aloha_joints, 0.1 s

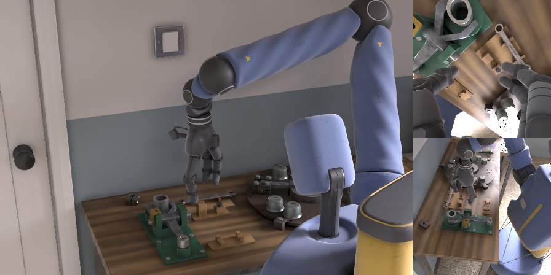R joints 156 28 -119 124 -67 50 -112, 525 -107 105, 1 -5 -100, 37 -93 5, 82, tips 0 -58 177, 15 46 176, -15 46 176. Torso joints 314. Camera -588 951 877, 67 -64 -38, -70 -72 -1
[2.719, 0.495, -2.071, 2.165, -1.175, 0.868, -1.956, 0.54, 0.000, -0.058, 0.177, 0.015, 0.046, 0.176, -0.015, 0.046, 0.176, 0.314]

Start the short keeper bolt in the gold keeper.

[2.707, 0.572, -2.076, 2.213, -1.198, 0.833, -2.093, 0.47, 0.000, -0.049, 0.177, 0.015, 0.043, 0.172, -0.015, 0.042, 0.172, 0.315]
